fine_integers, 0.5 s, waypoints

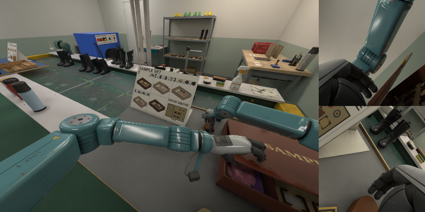R 583 -283 34, -7 -6 -100, 99 -14 -6, 60, tips 15 10 124, 21 84 125, 4 84 125. L 320 -268 166, -6 -73 -68, 6 68 -73, 36, tips 15 -21 124, 21 -73 125, 4 -73 125. Base. Head 0 37. Camera 161 0 489, 80 0 -60, 0 -100 0
58282,-28314,3367,-23664,-20586,1486,5974,1478,953,12441,2145,8420,12538,365,8434,12502,31999,-26827,16574,-1264,-28449,12440,3640,1485,-2121,12439,2093,-7263,12525,438,-7259,12514,0,0,0,15,6486

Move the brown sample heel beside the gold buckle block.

58265,-28374,7663,-23656,-20584,1514,6023,1488,924,12439,2141,8442,12538,370,8457,12506,31993,-26851,16600,-1264,-28467,12407,3470,1452,-2226,12428,2090,-7270,12522,388,-7306,12540,-2,-13,5,29,6482
